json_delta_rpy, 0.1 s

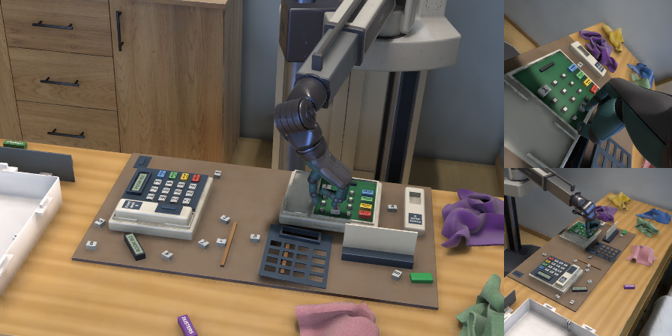R 627 -250 74, -3 -14 -99, 21 97 -14, 10, tips 15 27 122, 15 67 123, 6 36 87, -9 31 78, -18 32 70. Base. Camera 1940 -592 1025, -83 11 -54, 11 99 3

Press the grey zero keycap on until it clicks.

{"arm": {"position": {"x": 1.3, "y": -0.6, "z": -1.5}}}
